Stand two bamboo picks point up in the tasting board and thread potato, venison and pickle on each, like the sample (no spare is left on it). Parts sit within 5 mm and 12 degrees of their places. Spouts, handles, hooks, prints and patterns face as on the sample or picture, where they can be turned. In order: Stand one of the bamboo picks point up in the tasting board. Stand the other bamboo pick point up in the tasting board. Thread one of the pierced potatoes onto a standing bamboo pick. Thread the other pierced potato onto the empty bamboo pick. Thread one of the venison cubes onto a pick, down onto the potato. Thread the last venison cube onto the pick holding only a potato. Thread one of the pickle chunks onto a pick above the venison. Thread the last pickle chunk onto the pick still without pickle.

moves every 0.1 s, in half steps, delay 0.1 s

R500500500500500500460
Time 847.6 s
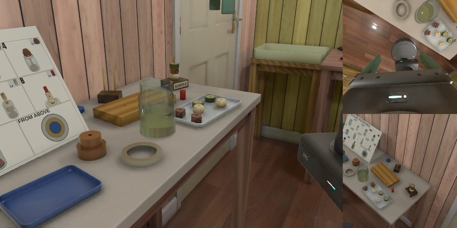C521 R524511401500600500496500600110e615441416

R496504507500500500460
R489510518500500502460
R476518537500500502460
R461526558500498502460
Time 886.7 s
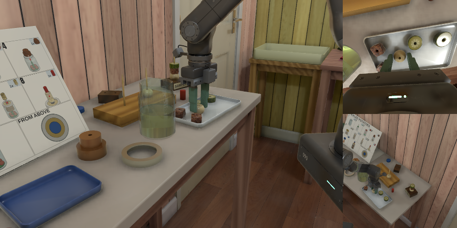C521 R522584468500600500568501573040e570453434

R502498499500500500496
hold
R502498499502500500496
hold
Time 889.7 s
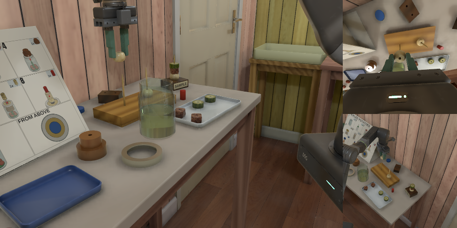C521 R465544470500600500568500573034e549467433

hold
R507508496
R513520491
R511530490
R508536494
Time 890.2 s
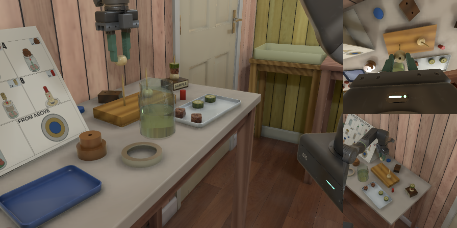C521 R467548469500600500568500573034e549467433

R505534497
R502526499
R502526499
R502532499
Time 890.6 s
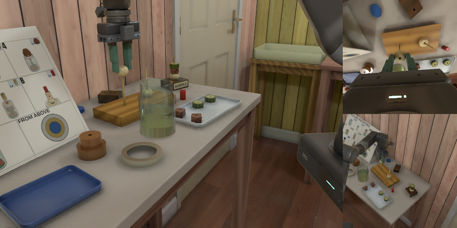C521 R467555469500600500568500573034e548467433

R500544498
R500556500
R500562500
R502564500
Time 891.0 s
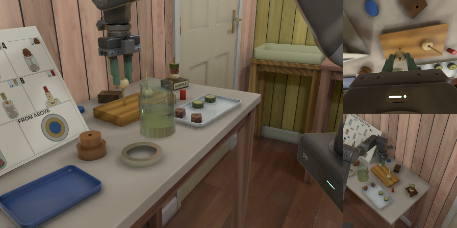C521 R467565469500600500568500573034e546470434

R502556499
R502546499
R502532499
R502520499
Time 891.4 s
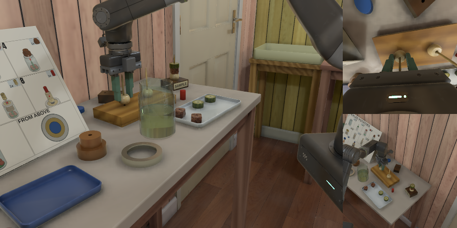C521 R467576469500600500568500573034e542474435

hold
hold
R502498499
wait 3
R502498500500500500510
R500498500500500500507
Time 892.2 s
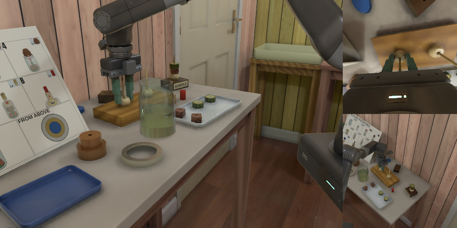C521 R467577469500600500568500573034e541474435

R500498498
hold
R502498499
R502490499
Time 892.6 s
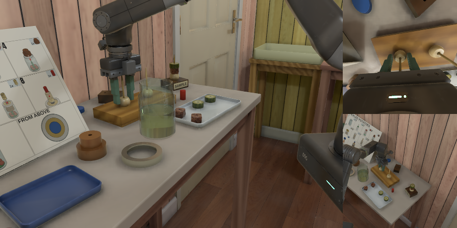C521 R467577469500600500568500573041e541475435

R504478499
R516458496500494500500
R532442489500488500500
R550432482500484500500
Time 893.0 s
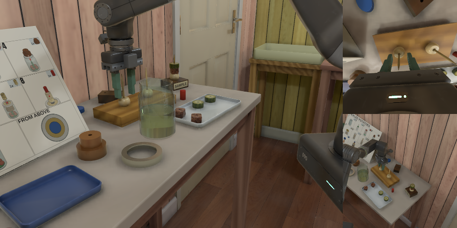C521 R469571468500600500566500576041e544472434

R566430475500480500500
R578434470500478500500
R584440469500478500500
R586450468500480500500
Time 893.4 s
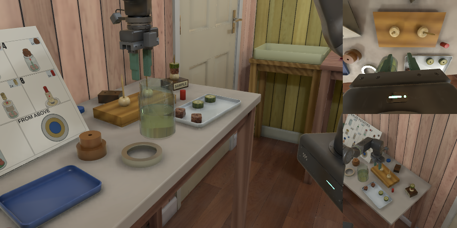C521 R484556463499600500553500585041e558459430

R591460467500480498500
R596480464500478498500
R596500464500478500500
R586528470500478500500
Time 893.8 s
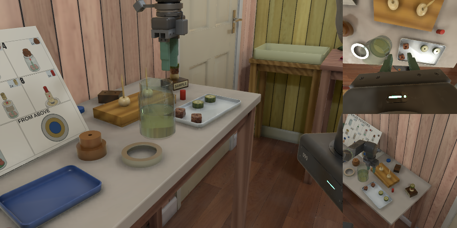C521 R504550455500600500539500592041e577449425

R572558475499478498500
R550576482499480498500
R530582489500482500500
R516570494500486500500
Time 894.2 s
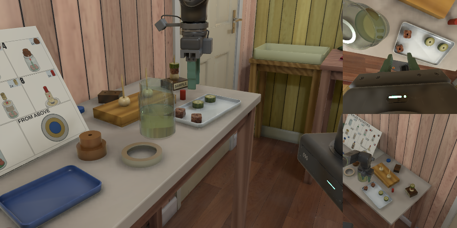C521 R517563451500600500524500597041e584446423

R509554496500488500500
R504538499500492500500
R502528499500494500500
R502516500
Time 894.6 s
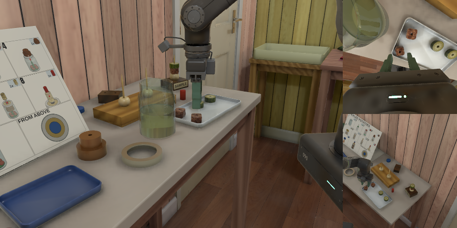C521 R519575450500600500516500599041e577449424

hold
hold
hold
R500498498
hold
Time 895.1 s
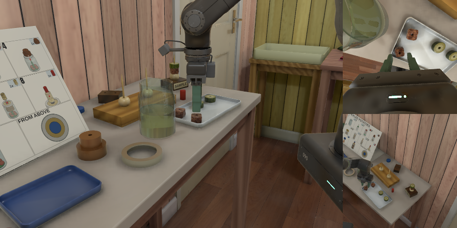C521 R519576450500600500515500599041e576449424

hold
hold
R500508500500494500500
R500518500500488500500
R500526500500490500500
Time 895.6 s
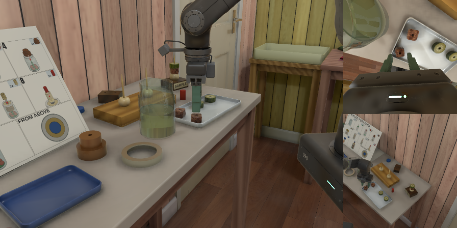C521 R519577450500600500513500599041e575450424

R502528499500492500500
R502524499
R502514499
hold
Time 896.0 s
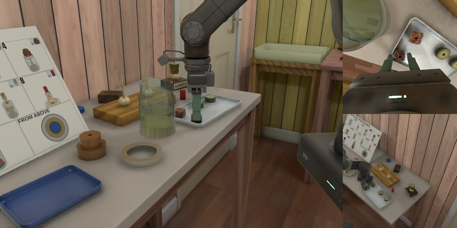C521 R518583450500600500507500600041e570452425

hold
hold
R500500500500500500497
hold
hold
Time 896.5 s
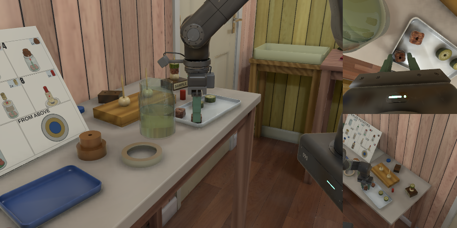C521 R518583450500600500507500600041e570452425

hold
R502498499500500502497
hold
R502498500500500500497
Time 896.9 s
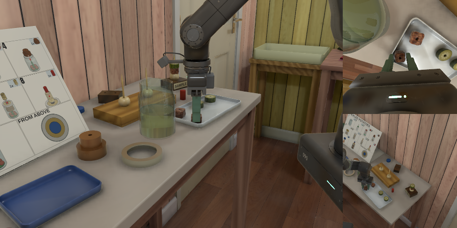C521 R518583450500600500507500600035e570452425

hold
R502500500500500500497
hold
R502498499500500500497
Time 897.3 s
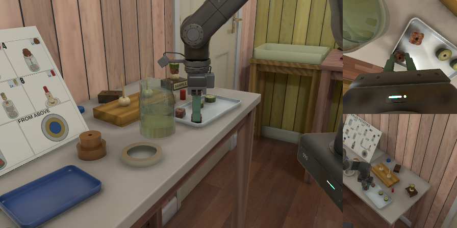C521 R518583450500600499507501600029e570452425

hold
R500492498
R500478500
R497458503502492500500
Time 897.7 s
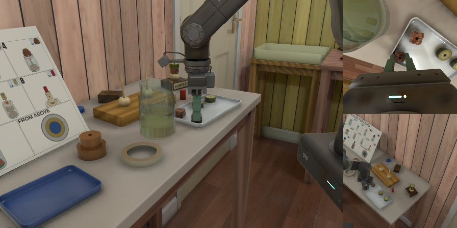C521 R518583450500600499507501600028e570452425

R489438512502482500500
R474432520500472500500
R461438532498466500500
R451446539500462500500
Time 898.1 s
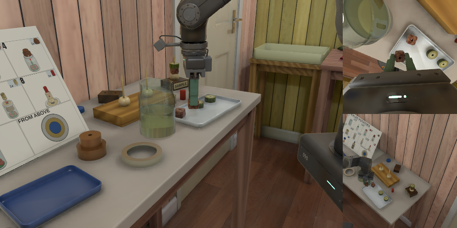C521 R515571452500600500494500600028e577449424

R448452545500462500500
R447456547500462500500
R445458548500464500500
R443462548500464500500
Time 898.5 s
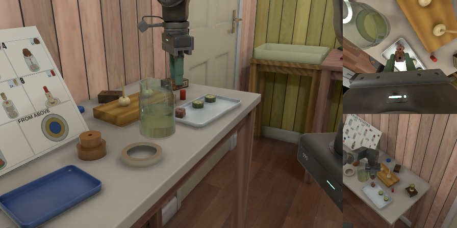C521 R504560462500600499466501594028e573451428

R444464550502462500500
R444466550501462502500
R446468552500464502500
R450474551500466500500
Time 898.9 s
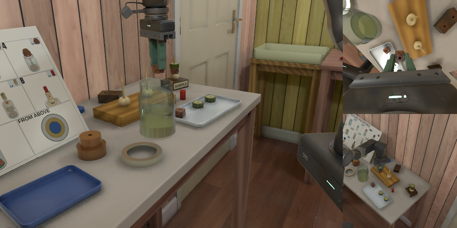C521 R491552473500600500441500581028e565456433

R458480545500470500500
R470486536500478500500
R484492525501486502500
R493498513501492502500
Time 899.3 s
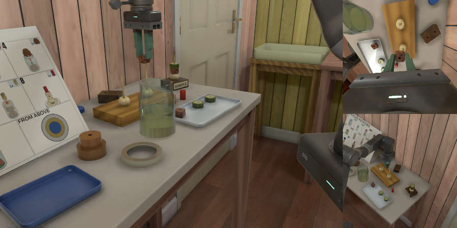C521 R481548484501600499424501565028e557462439

hold
hold
R502498499
hold
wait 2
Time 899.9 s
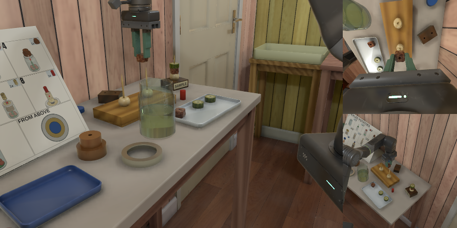C521 R480548486500600500422500563028e556463440

hold
R508506508
R512514517
R511522515
R507528506
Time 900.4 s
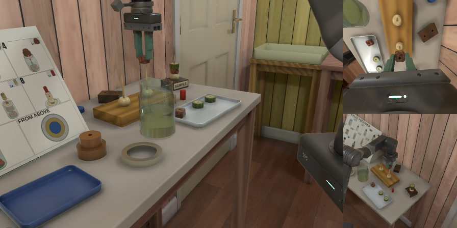C521 R482550488500600500422500563028e557463441

R504530499
R503532497
R503542497
R505562495
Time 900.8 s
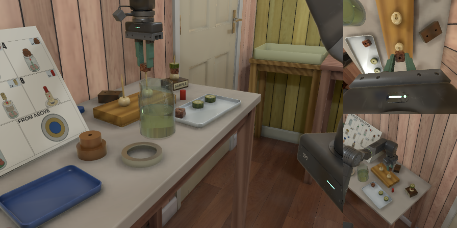C521 R482557489500600500422500563028e555464442

R505566497500500498497
R505558497
R503542497
R503528497
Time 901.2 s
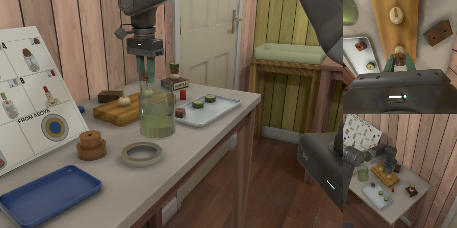C521 R483569488500600500422500563027e552467443

R503516497
hold
hold
R502502499
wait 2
R502498499
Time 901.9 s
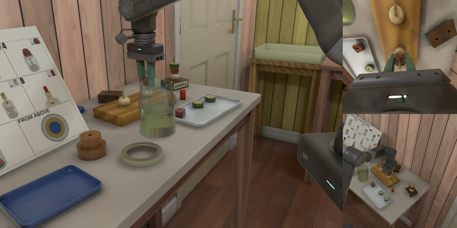C521 R483571488501600500422500563027e550468443

hold
hold
hold
R502498499500500500508
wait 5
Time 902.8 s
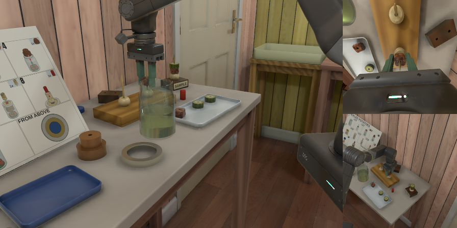C521 R483571488501600500422501563035e551468443

R500494498
R500488498
R502478499
R502468499
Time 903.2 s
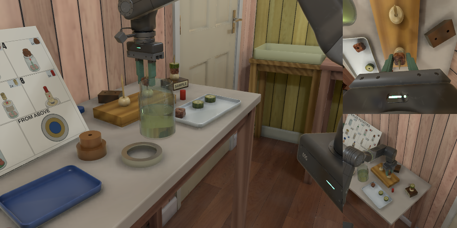C521 R483570488501600500422501563035e551468443

R502464499
R502474499
R502484499
hold
